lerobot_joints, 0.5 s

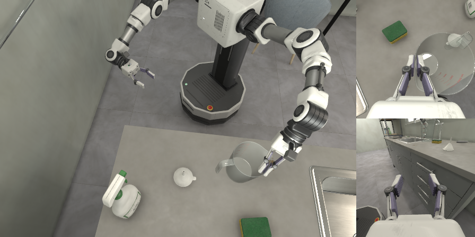R joints 105 -14 42 89 -90 62, 664 122 333, -24 97 -8, 97 24 0, 60. L joints 151 51 50 -27 -51 -17, 612 747 448, 63 12 -76, 29 -95 9, 5. Torso joints 521. Camera 959 728 1159, -30 -38 -88, -79 62 0
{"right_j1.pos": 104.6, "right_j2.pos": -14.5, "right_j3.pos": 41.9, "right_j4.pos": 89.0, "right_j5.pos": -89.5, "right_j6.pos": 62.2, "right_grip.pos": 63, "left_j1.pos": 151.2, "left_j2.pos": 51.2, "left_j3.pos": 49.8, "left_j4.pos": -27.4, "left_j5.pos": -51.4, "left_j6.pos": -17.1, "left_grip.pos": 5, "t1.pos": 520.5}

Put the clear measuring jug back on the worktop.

{"right_j1.pos": 104.6, "right_j2.pos": -14.4, "right_j3.pos": 41.8, "right_j4.pos": 89.0, "right_j5.pos": -89.6, "right_j6.pos": 62.2, "right_grip.pos": 63, "left_j1.pos": 149.6, "left_j2.pos": 53.1, "left_j3.pos": 52.7, "left_j4.pos": -32.2, "left_j5.pos": -45.8, "left_j6.pos": -12.6, "left_grip.pos": 0, "t1.pos": 520.6}
